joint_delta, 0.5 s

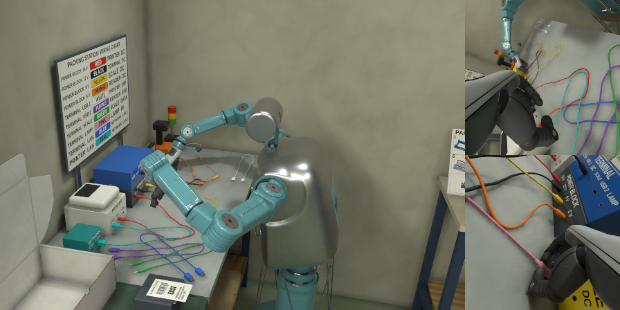R joints 127 48 -126 84 -51 38 128, 646 -265 -3, 15 -8 -98, 45 89 0, 5, tips 18 32 107, 18 61 108, 6 43 74. L joints 125 76 -78 101 126 -87 -61, 484 331 197, 27 0 -96, 0 100 0, 12, tips 18 -28 106, 18 -66 107, 7 -43 74. Torso joints 141. Base. Camera -11 1639 974, 17 -90 -40, -98 -20 4

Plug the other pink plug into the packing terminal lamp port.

R500500500500500500500495t500503498i500494498m500500499 L500500500500500500500501t500499500i500499500m500500500 B500500500
